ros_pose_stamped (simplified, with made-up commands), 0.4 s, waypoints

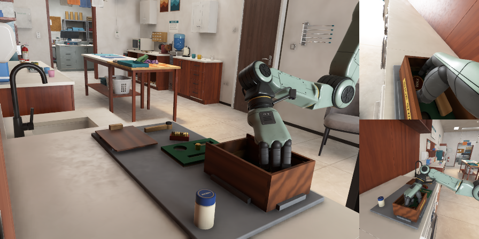R 526 274 53, -16 5 -99, 20 98 1, 39, tips 20 16 149, 19 95 150, 8 53 89, -14 48 79. Base. Camera 886 868 371, -16 -95 -28, -99 16 4
pose: {position: {x: 0.5261, y: 0.2737, z: 0.0529}, orientation: {x: -0.101, y: -0.992, z: -0.016, w: 0.081}}
gripper: {position: 0.0390}
thumb: {thumb_x: 0.0196, thumb_y: 0.0160, thumb_z: 0.1488}
index: {index_x: 0.0191, index_y: 0.0955, index_z: 0.1498}
middle: {middle_x: 0.0079, middle_y: 0.0527, middle_z: 0.0893}
ring: {ring_x: -0.0136, ring_y: 0.0481, ring_z: 0.0792}
base: {forward: 0.0000, left: 0.0000, turn_left: 0.000}

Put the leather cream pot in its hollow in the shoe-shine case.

pose: {position: {x: 0.5374, y: 0.2800, z: 0.1260}, orientation: {x: -0.099, y: -0.993, z: -0.015, w: 0.069}}
gripper: {position: 0.0391}
thumb: {thumb_x: 0.0196, thumb_y: 0.0161, thumb_z: 0.1488}
index: {index_x: 0.0192, index_y: 0.0950, index_z: 0.1497}
middle: {middle_x: 0.0081, middle_y: 0.0526, middle_z: 0.0890}
ring: {ring_x: -0.0136, ring_y: 0.0483, ring_z: 0.0785}
base: {forward: -0.0001, left: 0.0000, turn_left: 0.000}
